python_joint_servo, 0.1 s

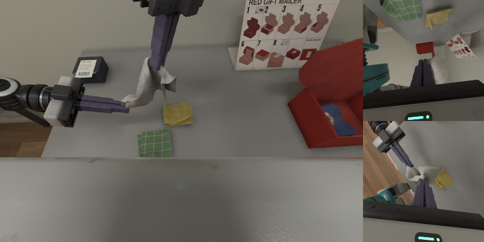R joints 105 16 -83 92 112 -83 28, 411 55 333, -6 31 -95, 76 -60 -24, 2. L joints 14 75 -33 111 145 -55 -92, 368 164 211, 6 -95 -30, 100 6 0, 2. Torso joints 396. Base. Head 0 62. Camera 134 0 566, 47 0 -88, 0 -100 0
right.servo_j([1.833, 0.284, -1.457, 1.598, 1.956, -1.448, 0.482])
right.gripper.move(0.002)
left.servo_j([0.242, 1.305, -0.575, 1.943, 2.539, -0.964, -1.597])
left.gripper.move(0.002)
torso.move(0.396)
base.move(0.000, 0.000, 0.000)
head.move(-0.001, 1.082)

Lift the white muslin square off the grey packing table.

right.servo_j([1.830, 0.280, -1.459, 1.600, 1.952, -1.443, 0.486])
right.gripper.move(0.000)
left.servo_j([0.277, 1.373, -0.545, 1.963, 2.541, -1.000, -1.540])
left.gripper.move(0.000)
head.move(-0.003, 1.081)
